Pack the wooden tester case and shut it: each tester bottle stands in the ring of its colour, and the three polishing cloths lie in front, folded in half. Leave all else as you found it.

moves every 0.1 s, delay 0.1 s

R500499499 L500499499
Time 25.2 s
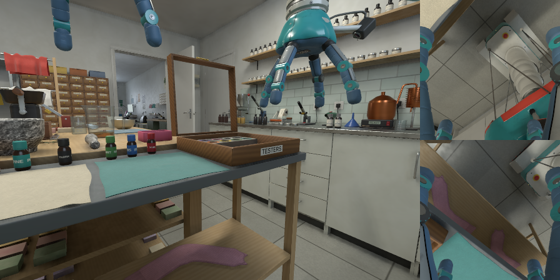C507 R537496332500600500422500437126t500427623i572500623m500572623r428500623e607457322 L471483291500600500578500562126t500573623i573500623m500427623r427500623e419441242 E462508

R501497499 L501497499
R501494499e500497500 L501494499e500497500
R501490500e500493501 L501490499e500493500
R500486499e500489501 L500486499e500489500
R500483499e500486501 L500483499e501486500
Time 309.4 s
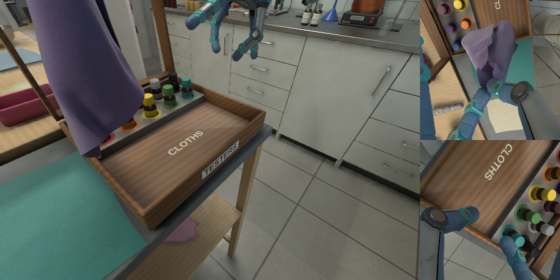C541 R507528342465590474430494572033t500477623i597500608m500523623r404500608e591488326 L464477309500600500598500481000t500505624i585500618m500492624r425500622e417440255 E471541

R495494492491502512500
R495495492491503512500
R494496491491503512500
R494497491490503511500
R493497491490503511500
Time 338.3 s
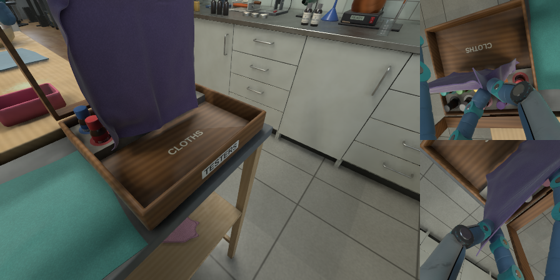C541 R490505349500600500423500564000t500497624i575500622m500504627r425500622e560463332 L458504310543590493483500402000t500505624i585500618m500492624r425500622e399466251 E471541

R506512497 L506513496
R510511495 L509511495
R511510493 L511510494
R511509493 L512510493
R511510493 L511509493
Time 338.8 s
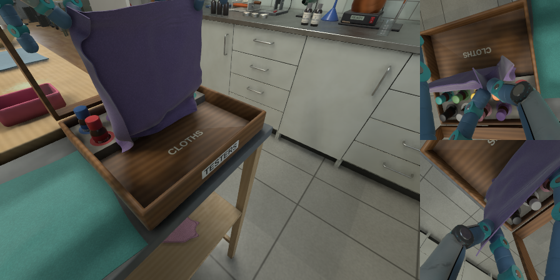C541 R494511347500600500423500564000t500497624i575500622m500504627r425500622e564467333 L462512308543590493483500402000t500505624i585500618m500492624r425500622e399470251 E471541

R511510492 L511509492
R510510491 L510510492
R510509491 L510510492
R510509492 L510510492
R509509492 L509509492
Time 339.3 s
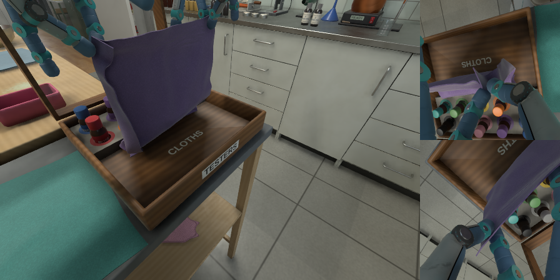C541 R500518343500600500423500564000t500497624i575500622m500504627r425500622e571470333 L467518305543590493483500402000t500505624i585500618m500492624r425500622e399474251 E471541

R508508492 L508508493
R506505494 L506505494
R504503496 L505503496
hold
hold
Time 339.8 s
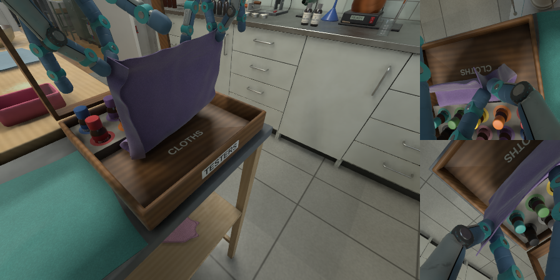C541 R503522341500600500423500564000t500497624i575500622m500504627r425500622e575472332 L471521302543590493483500402000t500505624i585500618m500492624r425500622e399476251 E471541

R501499499
hold
hold
hold
hold
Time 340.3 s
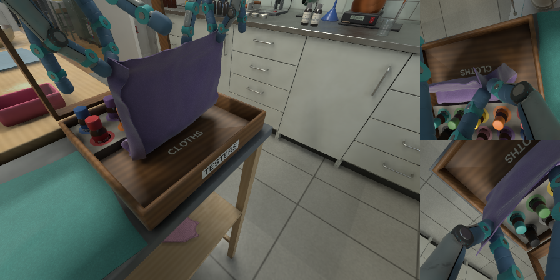C541 R503522341500600500423500564000t500497624i575500622m500504627r425500622e575472332 L471521302543590493483500402000t500505624i585500618m500492624r425500622e399476251 E471541

hold
R499496500 L499496500
R497493502 L497493501
R495489504 L495489503
R494485505 L494486505
R493482505 L494483505e501488502
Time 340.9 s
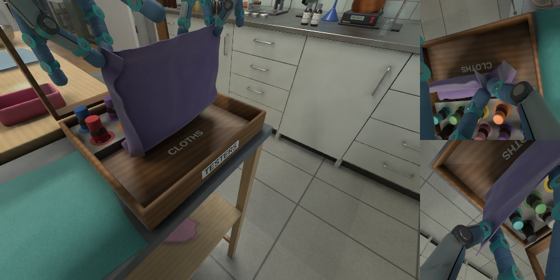C541 R501519342500600500423500564000t500497624i575500622m500504627r425500622e573471332 L469518303543590493483500402000t500505624i585500618m500492624r425500622e399475251 E471541

R494481504e493489501 L494481504
R497479502e495487500 L496479502
R499478499 L499478499
R502479497 L502479496
R505480496 L505480495
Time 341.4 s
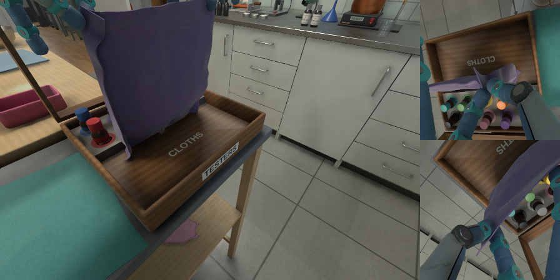C541 R499509344500600500423500564000t500497624i575500622m500504627r425500622e570467333 L467509305543590493483500402000t500505624i585500618m500492624r425500622e399469252 E471541

R507482493 L507481493
R510484490 L510484490
R512488487 L512488487
R514492486 L514492486
R515496486 L515496486
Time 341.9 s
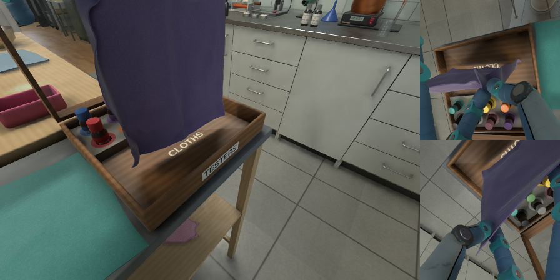C541 R504502339500600500423500564000t500497624i575500622m500504627r425500622e574463332 L471502300543590493483500402000t500505624i585500618m500492624r425500622e399464252 E471541

R516498486 L515498486
R515499486 L515499486
R513499487 L513499487
R510498490 L510499490
R507498493 L506499493
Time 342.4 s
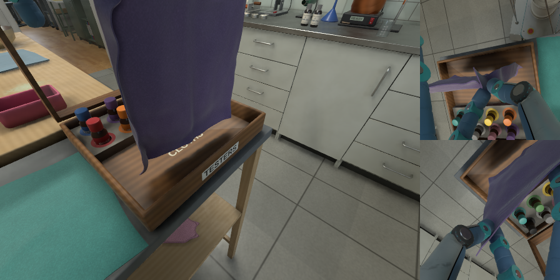C541 R511501332500600500423500564000t500497624i575500622m500504627r425500622e582462331 L479501294543590493483500402000t500505624i585500618m500492624r425500622e400464252 E471541

L503499496
hold
R500499499
hold
hold
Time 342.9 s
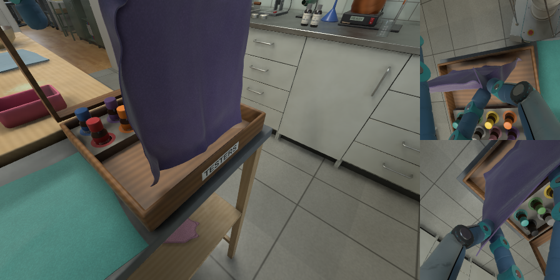C541 R512501331500600500423500564000t500497624i575500622m500504627r425500622e584462330 L480501292543590493483500402000t500505624i585500618m500492624r425500622e400464252 E471541

hold
hold
hold
hold
hold
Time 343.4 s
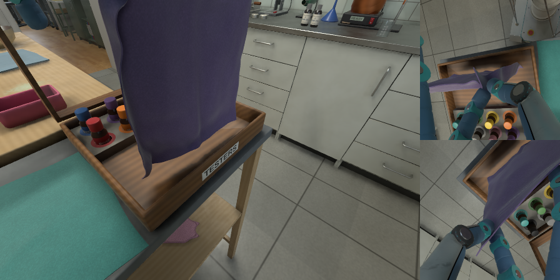C541 R512501331500600500423500564000t500497624i575500622m500504627r425500622e584462330 L480501292543590492483500402000t500505624i585500618m500492624r425500622e400464252 E471541

hold
hold
hold
hold
hold
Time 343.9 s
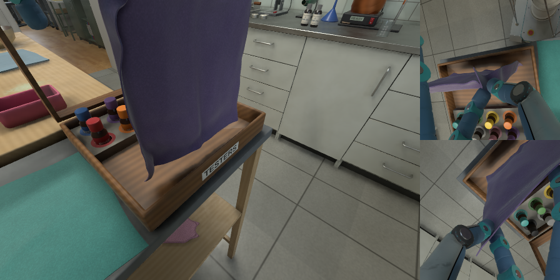C541 R512501331500600500423500564000t500497624i575500622m500504627r425500622e584462330 L480501292543590492483500402000t500505624i585500618m500492624r425500622e400464252 E471541

hold
R501501499 L501500499
R501503499 L501503499
R502507498 L502508498
R502510498 L502511498
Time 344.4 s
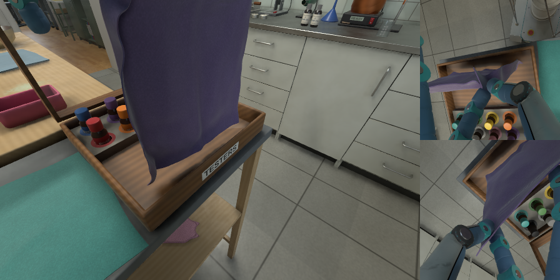C541 R512503331500600500423500564000t500497624i575500622m500504627r425500622e584463330 L480503292543590493483500402000t500505624i585500618m500492624r425500622e400464252 E471541

R501512499 L501512499
R500513500 L500512500
R498512502 L498512502
R495511505 L495511505
R493509508 L494509507
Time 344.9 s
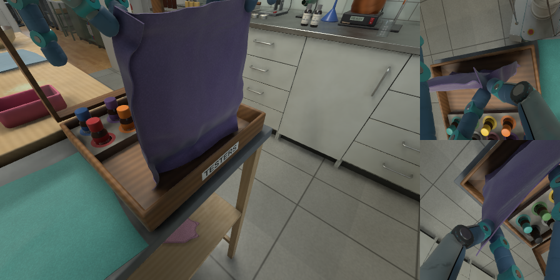C541 R512511332500600500423500564000t500497624i575500622m500504627r425500622e584467330 L479511294543590492483500402000t500505624i585500618m500492624r425500622e400469252 E471541

R493509508 L493509508
R494509507 L493509507
R494509507 L493509507
R493509507 L493509507
R492509506 L493510507
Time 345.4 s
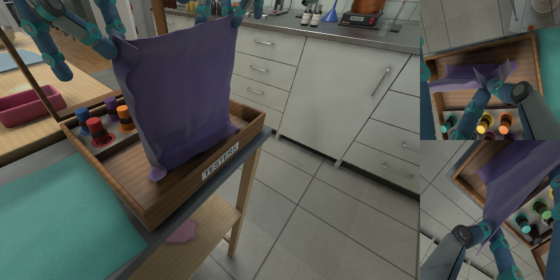C541 R508516336500600500423500564000t500497624i575500622m500504627r425500622e581469331 L476516298543590492483500402000t500505624i585500618m500492624r425500622e400472252 E471541

R492509506 L493510506
R492509506 L492509506
R493509506 L493508506
R494508505e495500501 L494507505
R496505504e494500501 L495506503
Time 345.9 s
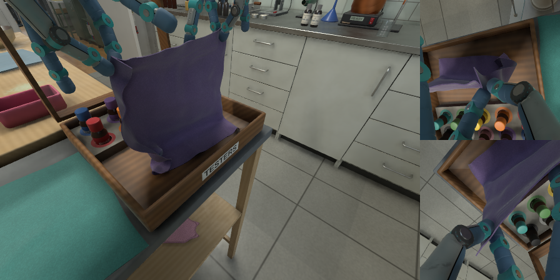C541 R504522340500600500423500564000t500497624i575500622m500504627r425500622e576473332 L472521302543590492483500402000t500505624i585500618m500492624r425500622e399475252 E471541

R498502502 L497503502
R499500500 L499500501
hold
hold
hold
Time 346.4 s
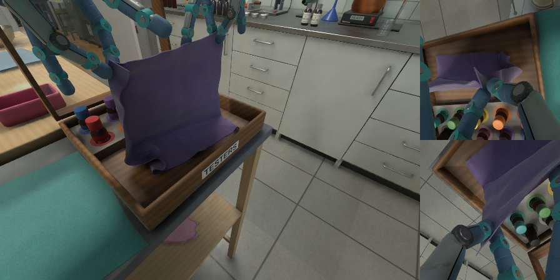C541 R503522341500600500423500564000t500497624i575500622m500504627r425500622e575472332 L470522303543590493483500401000t500505624i585500618m500492624r425500622e399476252 E471541

hold
hold
hold
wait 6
R501494499 L501493498
R502487498 L502487497
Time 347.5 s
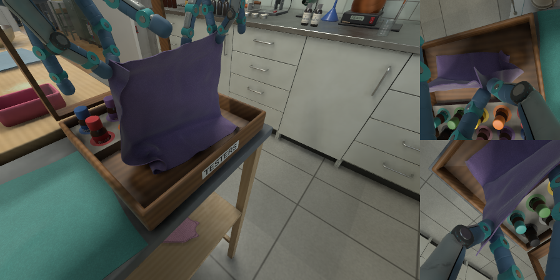C541 R503522341500600500423500564000t500497624i575500622m500504627r425500622e575472332 L470522303543590493483500402000t500505624i585500618m500492624r425500622e399475252 E471541

R503478496500502500500 L503479496500500501500
R504472495500504500500 L503473495500499502500
R503467495500508500500 L503467495500498504500
R502466492500513500500 L501465493500497506500
R497468486500516500500 L492467492500496507500
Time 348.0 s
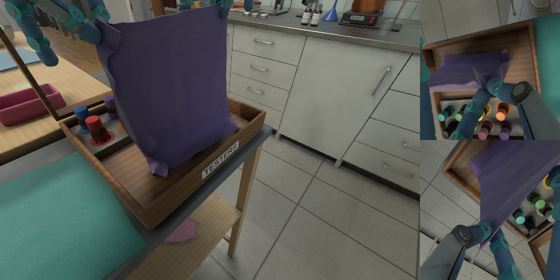C541 R504511340500600500428500569000t500497624i575500622m500504627r425500622e576467332 L471511301540591493484500401000t500505624i585500618m500492624r425500622e400469252 E471541

R493472480500516499500 L482472491500496507500
R486479476500515499500 L472479490501496507500e486478487
R481486473499515500500 L467486490501496507500
R479491472499516500500 L465491490500496507500
R477493472500516500500 L465494490500496507500
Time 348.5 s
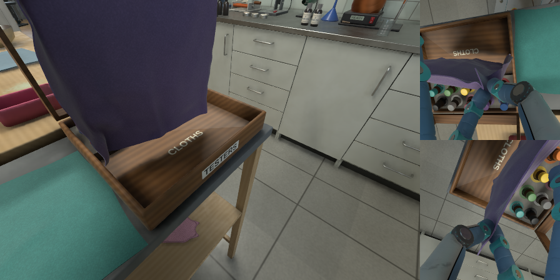C541 R498498329500600500451500587000t500497624i575500622m500504627r425500622e569460332 L460498297528596497492499400000t500505624i585500618m500492624r425500622e394456247 E471541

R477495472500515500500 L465495490500497507500
R477495471500515500500e474492498 L465495490500497507500
R476495471500516500500e471490496 L466494491500496507500
R475494471500516500500 L467494491500496508500
R475495470499516500500 L467495492500496508500
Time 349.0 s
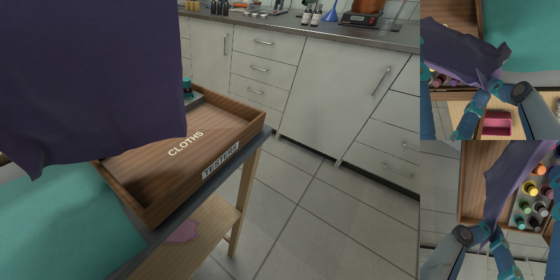C541 R485496314500600500478500598000t500497624i575500622m500504627r425500622e554456331 L441496292516599498499498400000t500505624i585500618m500492624r425500622e386453237 E471541

R475494471499516500500 L468494492501496507500
R476495473500515500500 L470494492501497507500
R478495475500513500500 L473495493500497506500
R483496480500510500500 L481496495500497505500
R489497487500507500500 L487497496500498504500
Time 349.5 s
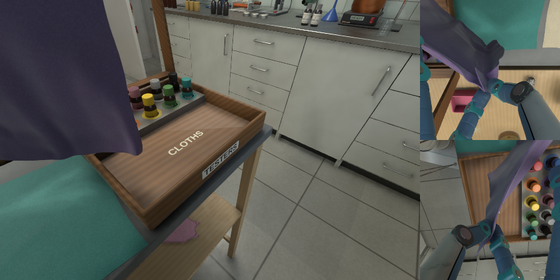C541 R472494299500600500506500600000t500497624i575500622m500504627r425500622e538453326 L424493288503600500506500400000t500505624i585500618m500492624r425500622e380450229 E471541

R496498494
L499498499
hold
hold
hold
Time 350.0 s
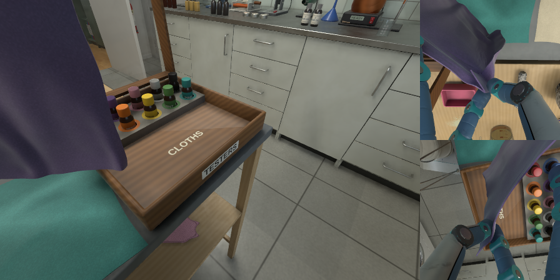C541 R469493296500600500512500599000t500497624i575500622m500504627r425500622e534452325 L420493287500600500508500400000t500505624i585500618m500492624r425500622e379449227 E471541

hold
hold
B495500495
B485500486
B473500474
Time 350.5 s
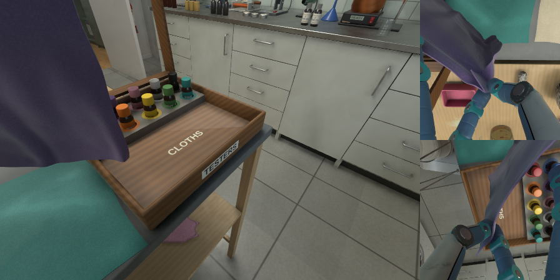C541 R469493296500600499512500599000t500497624i575500622m500504627r425500622e536452323 L420493287500600499508499400000t500505624i585500618m500492624r425500622e380449226 E471541

L504497496 B462500463
B454500452
B446500442
L500499500 B440500433
R502498498 L501498498 B437499426
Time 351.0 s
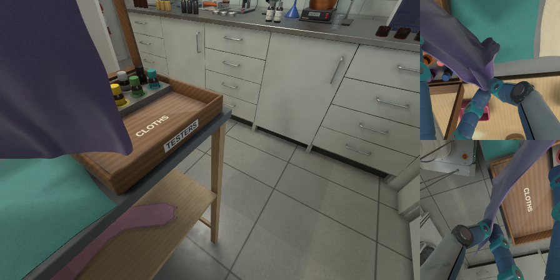C541 R469493296500600500512500599000t500497624i575500622m500504627r425500622e538452321 L420493288500600499508499400000t500505624i585500618m500492624r425500622e381449227 E471541

B436498421
R501499500500501500500 B436498415
L500499501 B439498414
B445497418
B452496424
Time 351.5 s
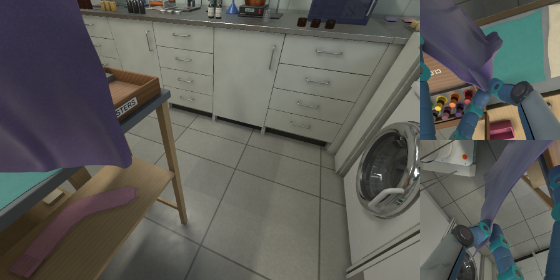C541 R469493296500600500513500599000t500497624i575500622m500504627r425500622e537452322 L420493288500600500508500400000t500505624i585500618m500492624r425500622e381449228 E471541

R498499500 B461495432
B472494442
B483493453
hold
R498500502 L499500501 B498492484
